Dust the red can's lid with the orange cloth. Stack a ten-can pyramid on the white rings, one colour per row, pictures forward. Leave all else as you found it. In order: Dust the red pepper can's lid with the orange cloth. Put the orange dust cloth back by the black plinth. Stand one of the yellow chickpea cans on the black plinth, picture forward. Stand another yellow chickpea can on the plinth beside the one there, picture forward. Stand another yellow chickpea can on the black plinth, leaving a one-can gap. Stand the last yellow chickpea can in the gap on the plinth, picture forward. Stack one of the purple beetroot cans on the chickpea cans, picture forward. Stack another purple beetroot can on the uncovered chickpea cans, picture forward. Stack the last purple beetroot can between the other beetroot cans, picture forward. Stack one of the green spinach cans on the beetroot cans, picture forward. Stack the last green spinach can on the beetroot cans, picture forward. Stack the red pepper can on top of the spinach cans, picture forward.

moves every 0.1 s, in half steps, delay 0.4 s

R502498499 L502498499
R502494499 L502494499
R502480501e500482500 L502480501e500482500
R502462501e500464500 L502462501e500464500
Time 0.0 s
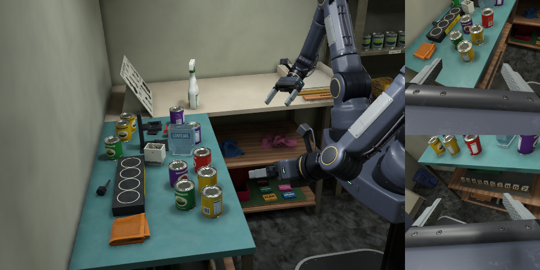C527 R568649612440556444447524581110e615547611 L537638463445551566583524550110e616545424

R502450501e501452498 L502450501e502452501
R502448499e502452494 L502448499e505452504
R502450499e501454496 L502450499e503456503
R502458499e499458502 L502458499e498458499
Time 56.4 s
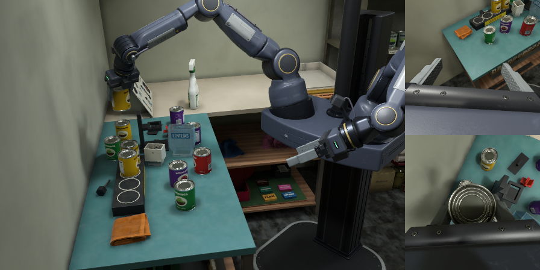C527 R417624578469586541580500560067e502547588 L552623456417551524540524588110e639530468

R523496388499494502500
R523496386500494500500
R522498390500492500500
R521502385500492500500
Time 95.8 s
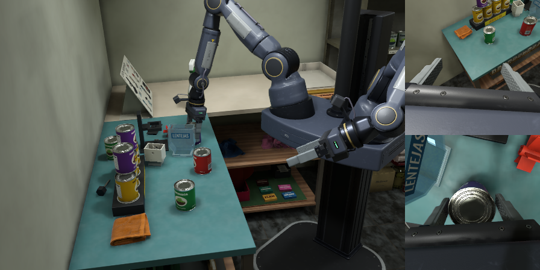C527 R481682616484598493461500592083e513550629 L552623456417551524540524588110e639530468

hold
R502498501500500500460
R502498501500500500490
R502496501502500501490
R502484501500500500490
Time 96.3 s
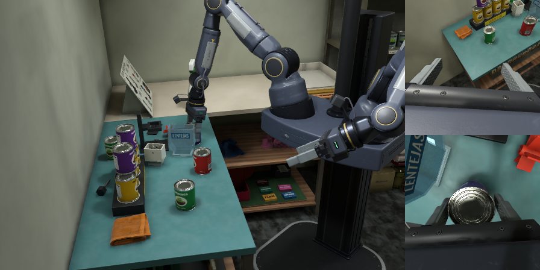C527 R481682616484599493461500592072e513550629 L552623456417551524540524588110e639530468

R500466500
R502442501
R502418499501502502500
R502398501502506501500
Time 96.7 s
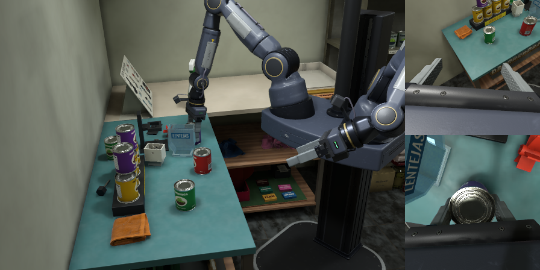C527 R481682616484599493461500592067e513550629 L552623456417551524540524588110e639530468

R500386500500512500500
R500390494498518499500
R494398484499526502500
R484422464500530500500
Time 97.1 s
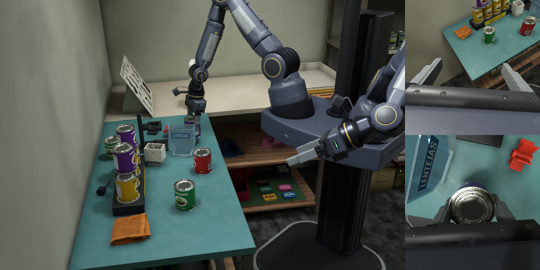C527 R481672616484599493462500592067e522543630 L552622456417551524540524588110e639530468

R471446443500532500500
R460470424500534500500
R455482414499538502500
R453486407499540502500
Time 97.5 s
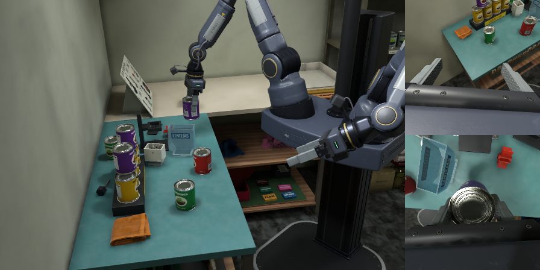C527 R480649615483599496474500596067e537529622 L552623456417551524540524588110e639530468

R453484405499540502500
R455484405499540502500
R455484405498540501500
R454484403498540499500
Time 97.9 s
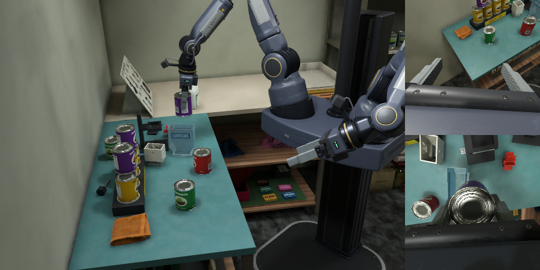C527 R473642600483599500498500600067e535528617 L552623456417551524540524588110e639530468

R452484402500540500500
R453484405499540502500
R455484405499540502500e437542446
R456484403499536502500
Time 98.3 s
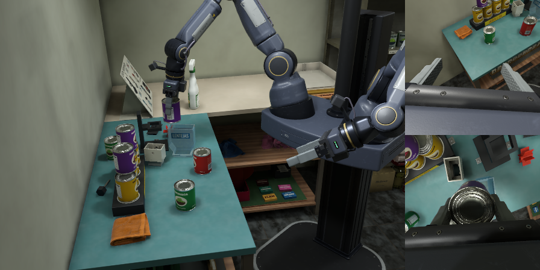C527 R462639580483598505527500596067e522533614 L552623456417551524540524588110e639530468

R454484401499532502500
R458484410499522502500
R464486423498512499500
R474490446
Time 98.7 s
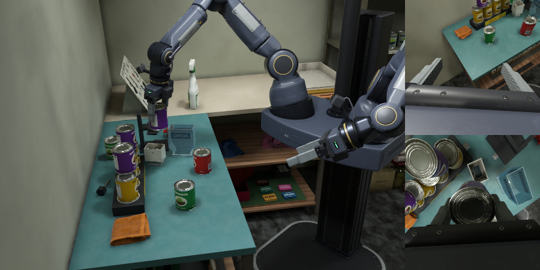C527 R452637560486598510553500585067e509541604 L552623456417551524540524588110e639530468

R484492468499502502500
R492494483
hold
R502496501
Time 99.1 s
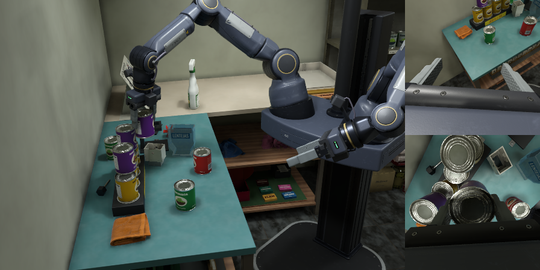C527 R443634541488599512567500574067e499550590 L552623456417551524540524588110e639530468

hold
R502496501
R492498500
R480502498
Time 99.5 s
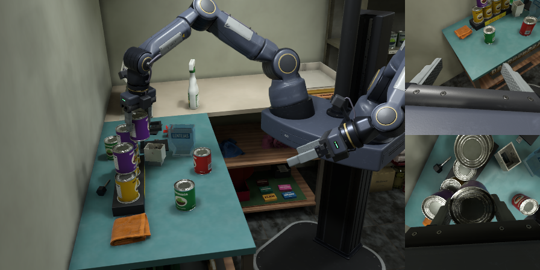C527 R440634536487598512568500574067e497553586 L552623456417551524540524588110e639530468

R466510496
R456516493500500500500
R456526493
R464532496
R475538499
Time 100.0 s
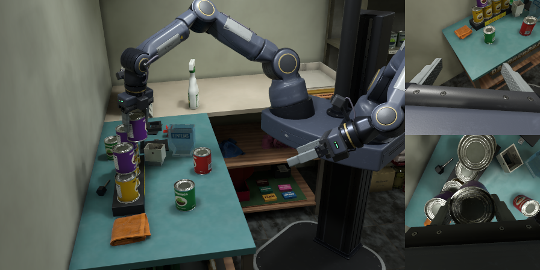C527 R437635536487599512568500574067e496554585 L552623456417551524540524588110e639530468

R485542500
R494544500
R498540499
R502528501
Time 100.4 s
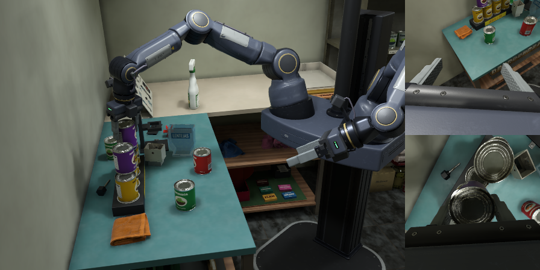C527 R428641534488599512568500574067e492563580 L552623456417551524540524588110e639530468

R504522501500500500516
hold
hold
R502500501
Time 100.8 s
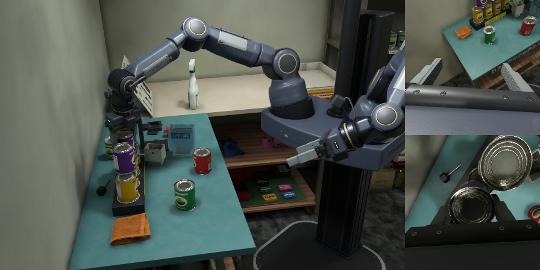C527 R427651534487599512568500574067e489568579 L552623456417551524540524588110e639530468

hold
hold
R504496501
R504486499
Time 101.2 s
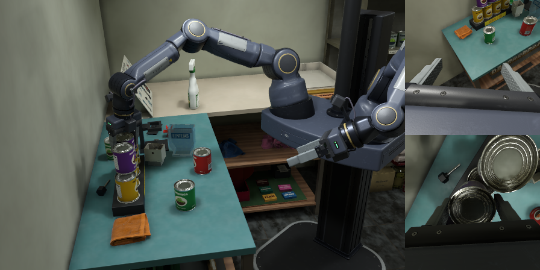C527 R427653534487599512568500574083e489570579 L552623456417551524540524588110e639530468

R505470497
R510444495
R519428493
R537424496501498502500
R556432500503498503500
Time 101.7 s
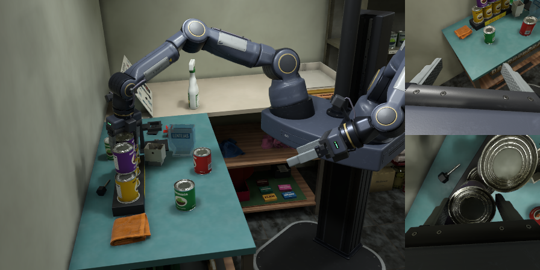C527 R427652534487599512568500574083e489569578 L552623456417551524540524588110e639530468

R575456506507498506500
R590482506508498509500
R594512492511496512500
R589534474511496512500
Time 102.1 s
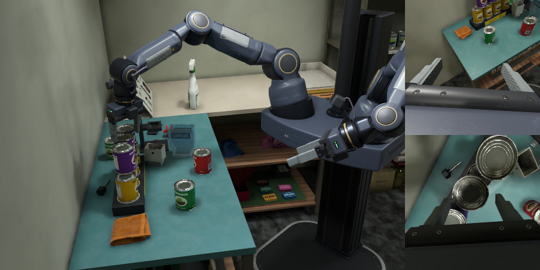C527 R431639533487598512567500574083e492562580 L552623456417551524540524588110e639530468

R578550454511496512500
R571558444511496514500
R565562436513494514500
R561562435513494514500
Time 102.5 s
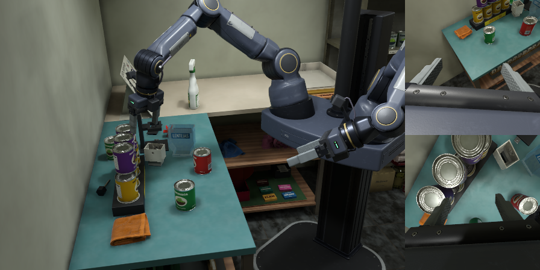C527 R448635533480596517566500575083e500549583 L552622456417551524540524588110e639530468

R559564434511496514500
R556562437509496513500
R551556442506496508500e506550425
R543546452503498505500
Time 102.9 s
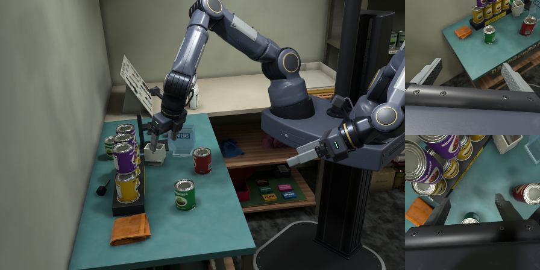C527 R463646521470592524563500577083e501550571 L552623456417551524540524588110e639530468

R531532467
R521522477
R512510489500500500500
hold
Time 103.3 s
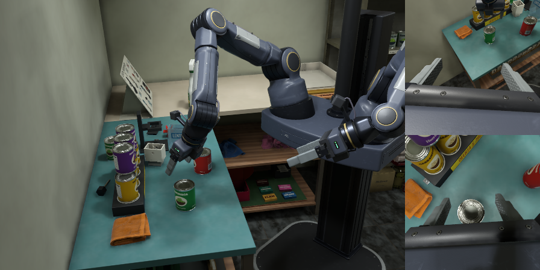C527 R474660508462587530561500579083e502559552 L552623456417551524540524588110e639530468

hold
hold
hold
hold
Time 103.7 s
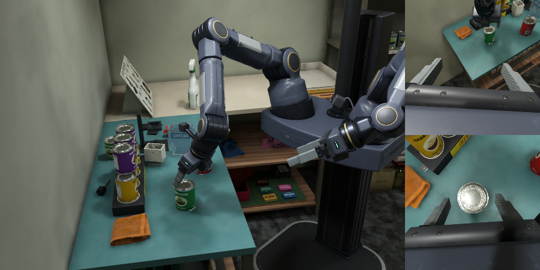C527 R479665502461587530561500579083e503564545 L552623456417551524540524588110e639530469

R499498504
hold
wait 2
R499486502
R499472502
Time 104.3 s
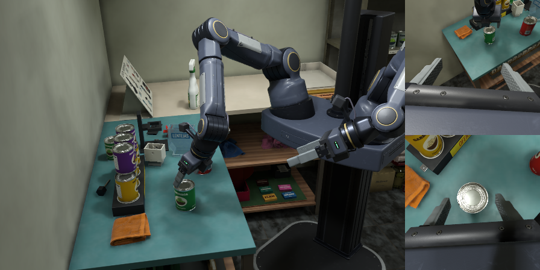C527 R479665502461587530561500579083e503564546 L552623456417551524540524588110e639530469

R496450505500502500500
R488434511499506498500
R469424520499510498500
R449426533499514498500
R431438544497516497500
